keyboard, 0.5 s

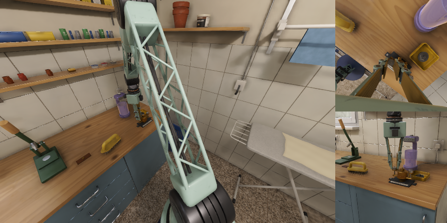R -257 612 781, 0 100 -1, 9 1 100, 23. Base. Camera 713, 0 58 81, 100 0 0

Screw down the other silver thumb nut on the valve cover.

> e40 z10
